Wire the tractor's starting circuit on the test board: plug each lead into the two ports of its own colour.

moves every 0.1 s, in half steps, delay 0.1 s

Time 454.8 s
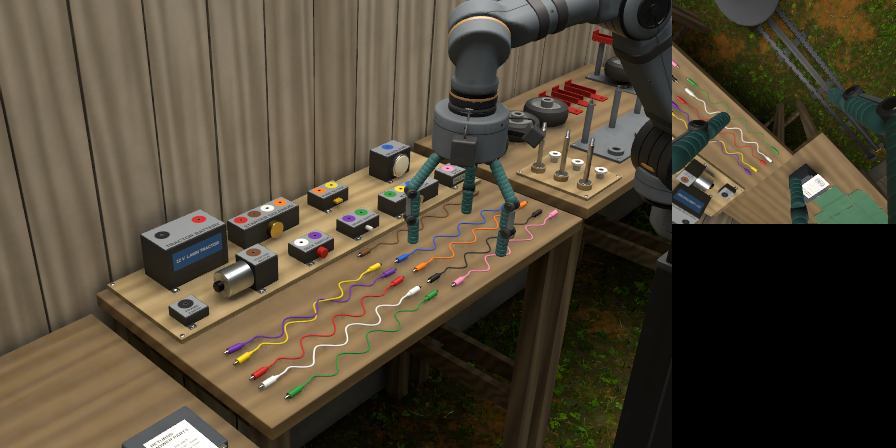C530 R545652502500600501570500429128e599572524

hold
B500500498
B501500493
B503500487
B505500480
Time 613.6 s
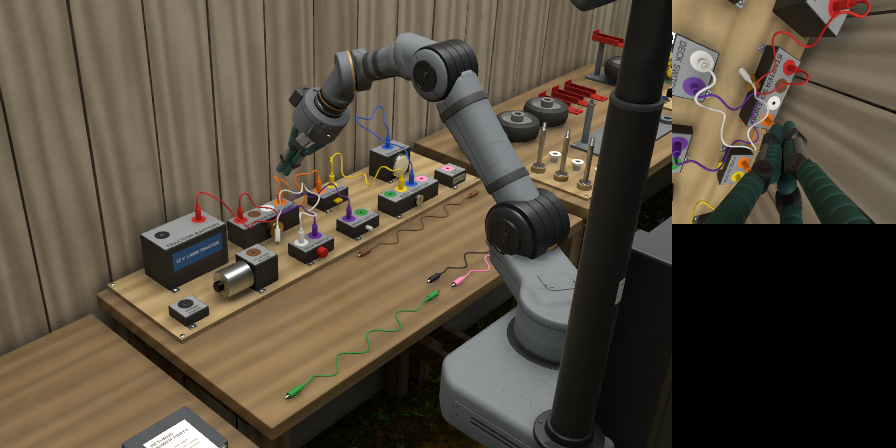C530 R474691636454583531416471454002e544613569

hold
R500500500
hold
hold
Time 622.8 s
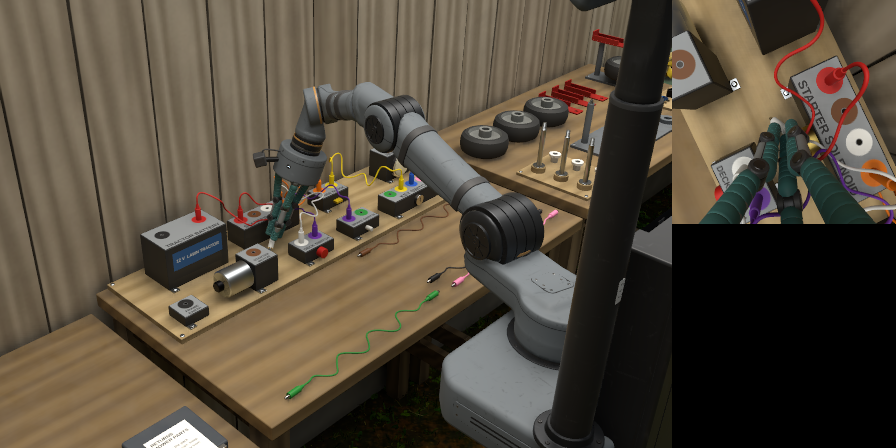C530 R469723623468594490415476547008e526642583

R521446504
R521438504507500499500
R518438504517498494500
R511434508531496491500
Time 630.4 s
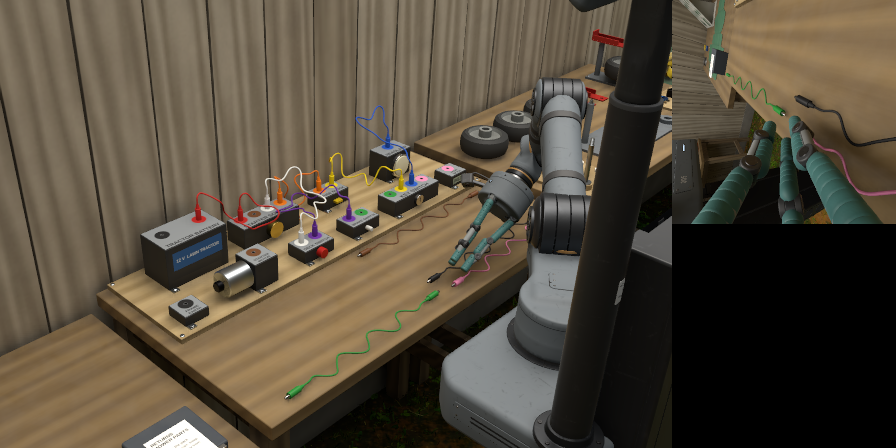C530 R563722594440556442460542582020e602638597

R492504506
R482506510
R470512516500498500500
R466516517
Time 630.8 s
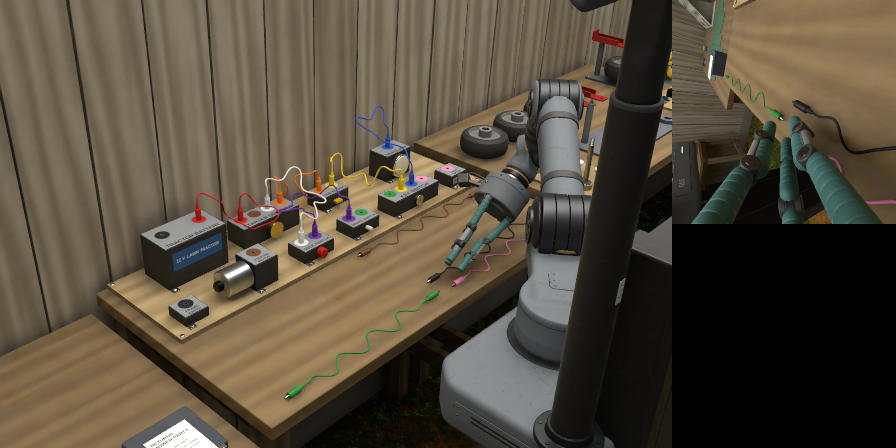C530 R561723596440556442460542582020e600639597

R472520514500498500500
R482522510
R490520504
R497516500
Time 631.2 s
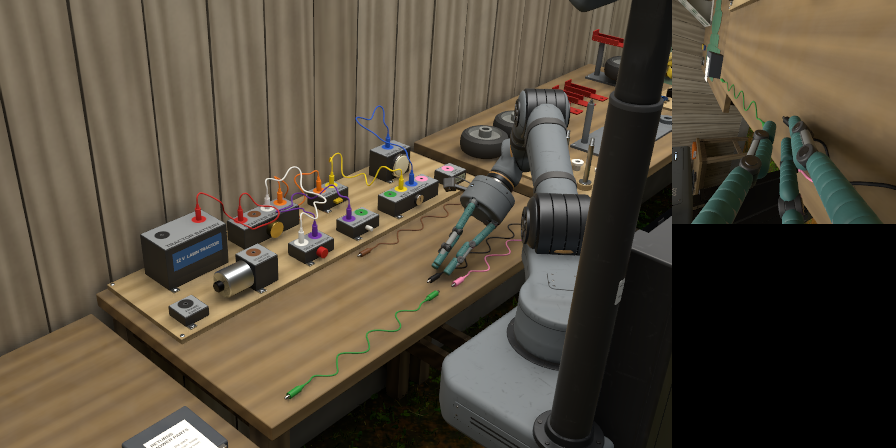C530 R555727598441556441458542581020e595644600

R499512499
R499510499
hold
hold
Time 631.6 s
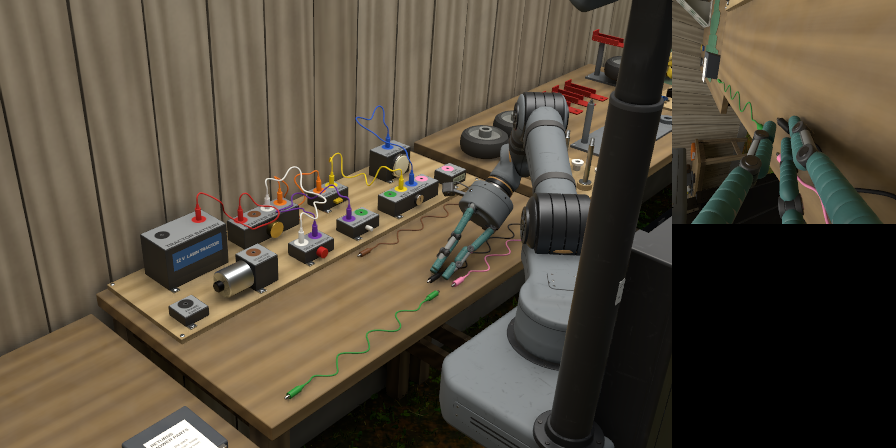C530 R555729598441555441459542581020e595646600

R500506500
R500508500501498499490
R500508500501498499490
R500508500501500499490
R499506501501500501484
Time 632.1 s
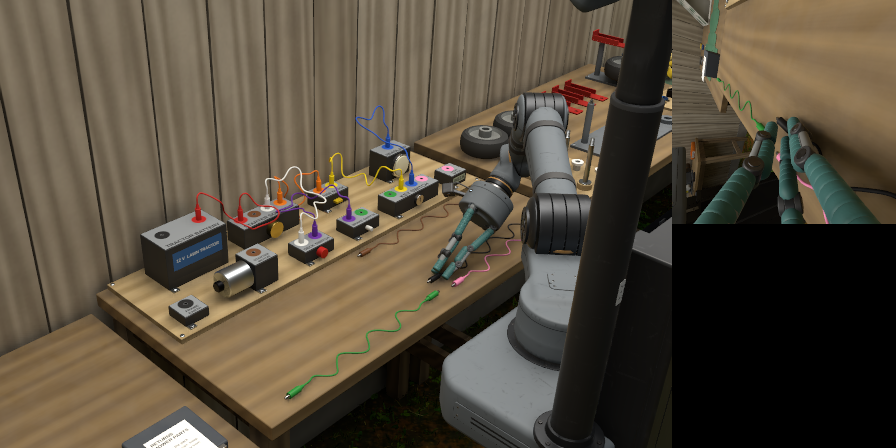C530 R555730598442556441459542581013e595646601

hold
hold
R499504501501500499500
hold
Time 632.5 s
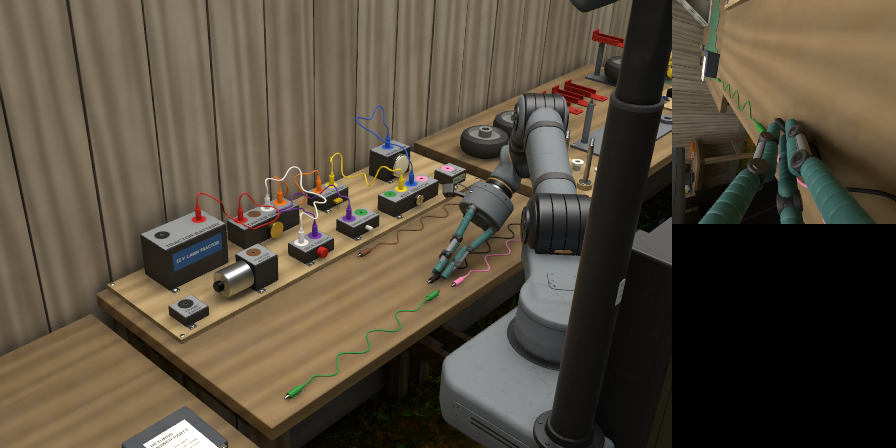C530 R555730598441556441458542581009e595647601

hold
hold
R499492501
R497480500
R497462497506496500500
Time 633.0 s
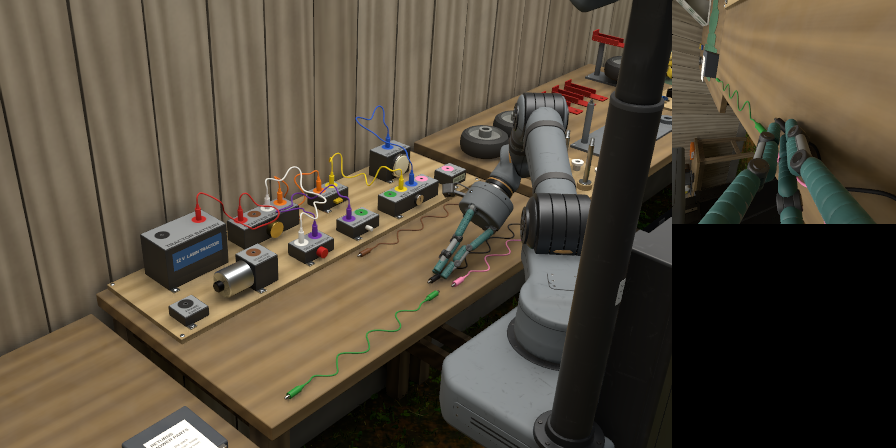C530 R555730598441556441459541581009e595646600

R493448493511492500500
R470444468518486501500
R444448440525480500500
R427462420530478498500e436394431
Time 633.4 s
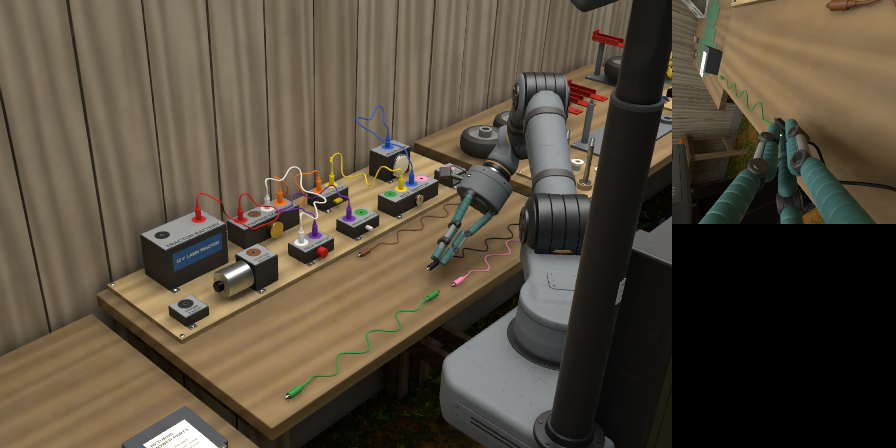C530 R552720596444561444454534582009e591632595

R420476410530476498500
R423484407528478500500
R418488406530478501500
R417488405531476500500
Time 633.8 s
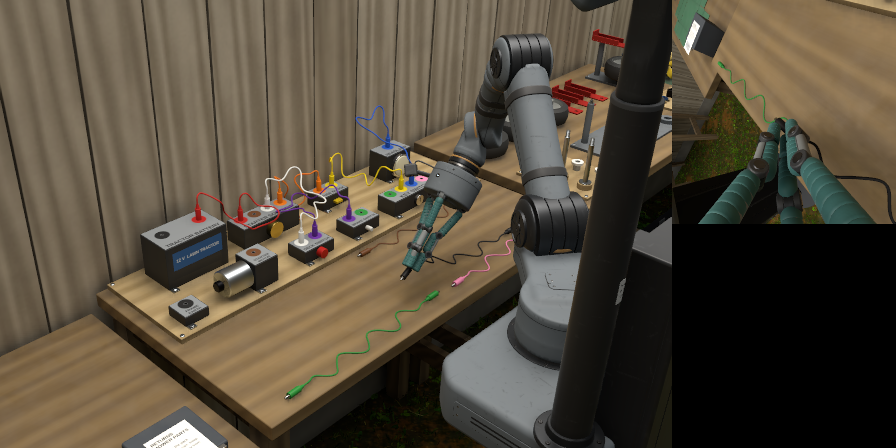C530 R536713577454574451441515579009e576611579

R418486403531476500500
R420488405530478498500
R420488405530478498500
R420488402530478501500e469472394
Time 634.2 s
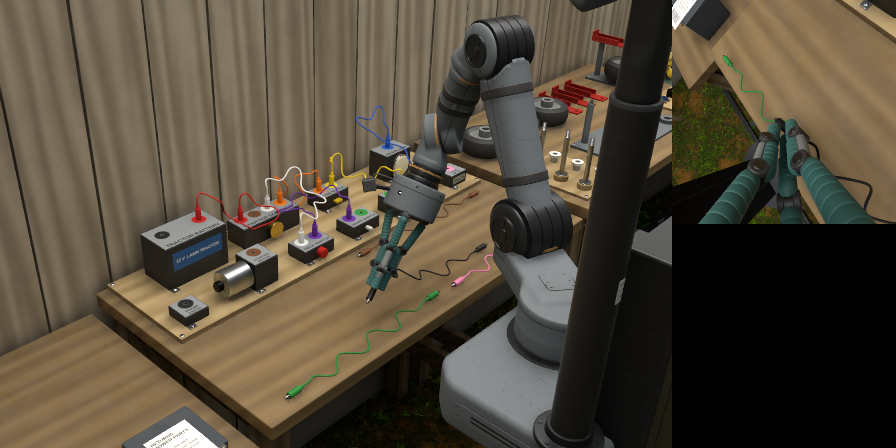C530 R518711556462585463428498569009e562598556

R420488402530478501500e485480407
R423488402530478501500e485486421
R423488402530478501500e475490428
R421488400531478500500e462494427
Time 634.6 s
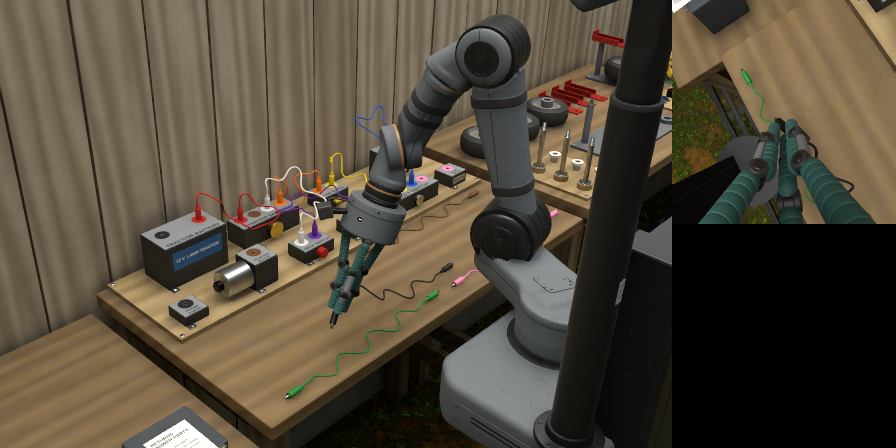C530 R500709535468592479417483554009e556594534

R417488402530478501500e447496420
R409490413530480501500e431500410
R407494432530480501500e420502407
R406496481533480501500e417506430
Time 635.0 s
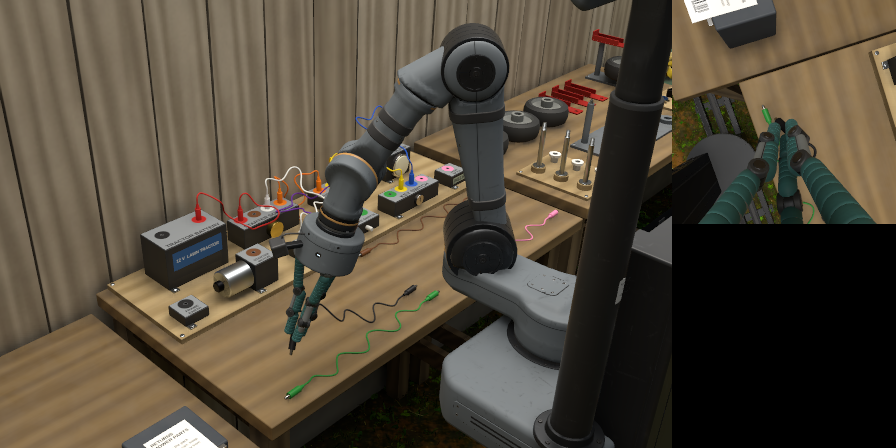C530 R482706515470595495410473533009e545593517

R407500535533480501500e419512463
R417502576533480501500
R429504593533478501500
R436502594534478502500
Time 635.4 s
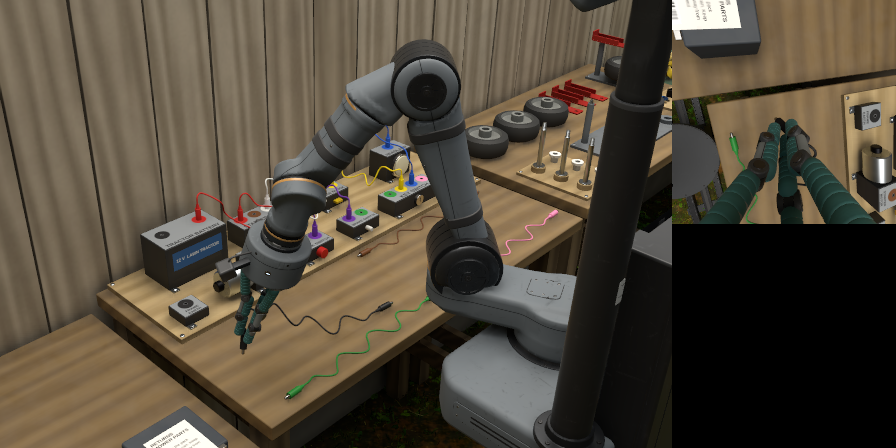C530 R462706518470594512406468511009e527595508

R437502595535480501500
R437504598535480501500
R437506598534478500500
R442506591533480501500
